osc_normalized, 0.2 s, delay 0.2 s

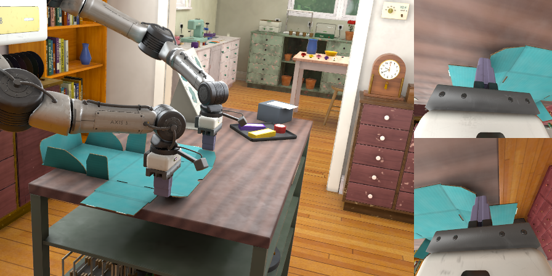R 592 -112 902, 0 0 -100, 0 -100 0, 0. L 591 270 902, 0 0 -100, 0 -100 0, 0. Base. Camera 967 -1057 1371, -26 91 -31, 95 30 8

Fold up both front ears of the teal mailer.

[-0.003, 0.025, -0.018, 0.000, 0.000, 0.000, 1.00, 0.000, -0.026, -0.015, 0.000, 0.000, 0.000, 1.00, 0.000, 0.000, 0.000]
